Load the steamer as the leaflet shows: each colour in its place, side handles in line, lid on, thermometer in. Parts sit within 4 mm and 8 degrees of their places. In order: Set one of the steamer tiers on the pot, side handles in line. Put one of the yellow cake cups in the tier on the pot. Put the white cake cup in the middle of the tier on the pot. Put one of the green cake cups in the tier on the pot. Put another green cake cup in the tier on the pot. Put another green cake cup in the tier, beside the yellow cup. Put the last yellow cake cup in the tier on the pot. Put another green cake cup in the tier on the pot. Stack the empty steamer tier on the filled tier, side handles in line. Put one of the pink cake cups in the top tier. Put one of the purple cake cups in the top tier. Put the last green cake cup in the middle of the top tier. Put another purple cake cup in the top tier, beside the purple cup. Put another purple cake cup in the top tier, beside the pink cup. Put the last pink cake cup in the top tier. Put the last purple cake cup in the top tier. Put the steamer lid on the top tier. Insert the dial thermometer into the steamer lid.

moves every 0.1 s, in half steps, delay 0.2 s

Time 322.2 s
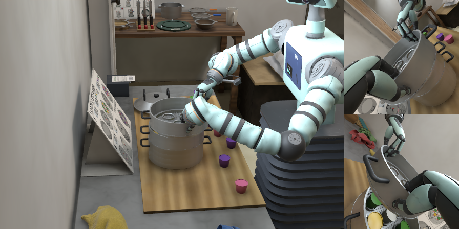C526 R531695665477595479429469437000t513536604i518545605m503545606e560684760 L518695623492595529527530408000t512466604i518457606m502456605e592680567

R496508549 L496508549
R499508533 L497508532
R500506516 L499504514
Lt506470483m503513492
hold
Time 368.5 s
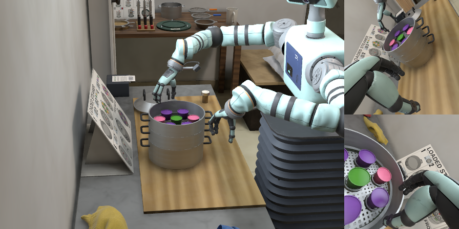C526 R499692683499600500423500436056t513505605i518574606m503574605e552656763 L546686592500600500564500423056t512495604i518427606m504426605e626649546

R486508605501492498500
R487518604501492498500
R489522602500492500500
R489526602500492500500
R487530601501492498500
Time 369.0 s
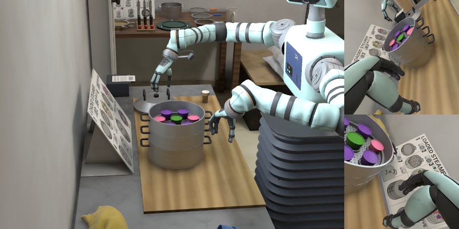C526 R495695711499600500429499430056t512505605i518574606m504574605e561657782 L545686593500600500564500423056t512495604i518427606m504426605e626649546

R487532601501494498500
R488534599500494500500
R488536596500492500500
R488536596500492500500
R488538596502492501500
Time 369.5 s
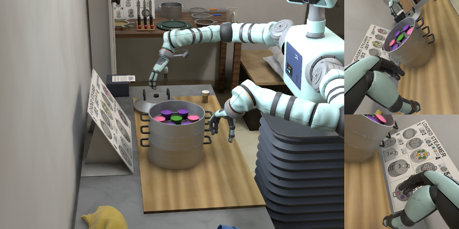C526 R492704738500600500434500425056t512505605i518574606m504574605e570662791 L545686593500600500564500423056t512495604i518427606m504426605e626649546

R488540596502492501500
R489542595502492501500
R489540589503490500500
R491532570501488498500
R495522550502488501500
